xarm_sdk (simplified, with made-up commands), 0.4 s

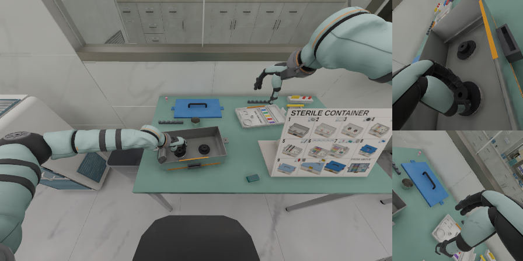R 499 -220 321, 0 0 -100, 97 24 0, 66, tips 13 0 104, 18 79 106, 3 79 105. L 453 77 30, -1 -3 -100, -61 79 -2, 22, tips 12 -21 104, 18 -55 105, 3 -56 105. Base. Head 0 44. Camera 142 0 579, 62 0 -78, 0 -100 0
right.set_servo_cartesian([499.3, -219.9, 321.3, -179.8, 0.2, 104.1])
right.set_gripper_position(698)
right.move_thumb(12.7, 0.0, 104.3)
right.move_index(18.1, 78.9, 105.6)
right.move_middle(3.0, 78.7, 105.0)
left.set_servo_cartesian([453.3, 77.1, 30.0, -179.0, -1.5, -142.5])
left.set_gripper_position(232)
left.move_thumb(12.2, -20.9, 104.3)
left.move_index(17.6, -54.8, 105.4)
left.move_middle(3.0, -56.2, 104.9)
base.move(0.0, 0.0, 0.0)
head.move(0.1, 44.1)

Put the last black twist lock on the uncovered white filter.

right.set_servo_cartesian([499.5, -220.5, 321.0, -179.8, 0.1, 104.1])
right.set_gripper_position(704)
right.move_thumb(12.8, -0.1, 104.2)
right.move_index(18.1, 79.1, 105.4)
right.move_middle(2.9, 79.2, 105.1)
left.set_servo_cartesian([453.2, 78.8, 28.5, -178.9, -0.9, -171.5])
left.set_gripper_position(75)
left.move_thumb(14.4, -41.9, 97.4)
left.move_index(16.9, -40.1, 100.5)
left.move_middle(3.5, -48.5, 102.3)
